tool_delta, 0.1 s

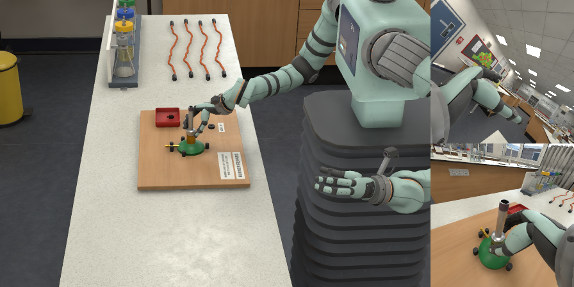R -56 1061 1888, -48 82 -31, -54 0 84, 39, tips 12 13 105, 20 64 106, 5 65 106. L 229 797 1234, -95 -11 29, 25 30 92, 81, tips 13 10 103, 18 -89 104, 3 -89 105. Base. Camera 1145, 1 51 86, 100 -1 0

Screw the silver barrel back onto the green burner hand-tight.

R499500493500500500515t501491500i500510500m500510500 L500500500 B500500500
